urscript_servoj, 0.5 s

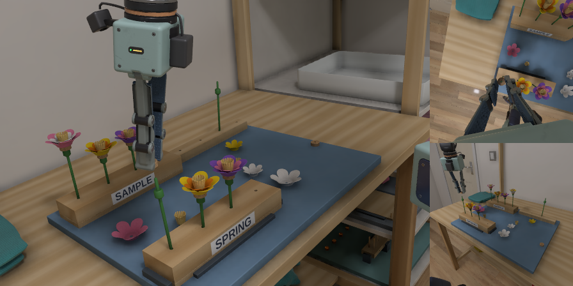R joints -48 24 13 107 -9 40 11, 303 436 224, 10 14 -98, 81 -58 0, 20. Torso joints 367. Base. Camera -259 545 470, 86 -32 -40, -38 -92 -10
servoj([-0.8309, 0.4180, 0.2287, 1.8598, -0.1620, 0.7030, 0.1986])
rq_move(218)
set_torso([0.367])
set_base([0.000, 0.000, 0.0000])

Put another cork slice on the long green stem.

servoj([-0.8408, 0.4283, 0.2233, 1.8917, -0.1722, 0.6608, 0.2146])
rq_move(225)
